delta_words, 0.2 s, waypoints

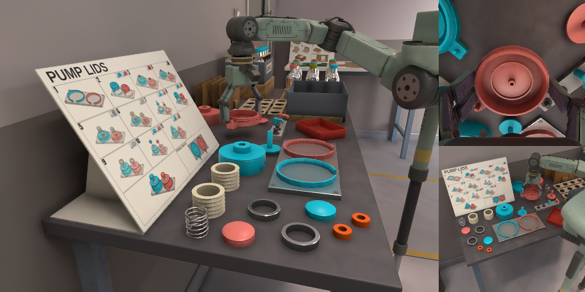R 62 248 929, 0 100 0, 90 0 43, 102. Base. Camera 315, -1 35 94, 100 2 0

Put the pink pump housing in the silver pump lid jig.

R right 12 up 11 near 13 ccw 7 close 3 B500500500
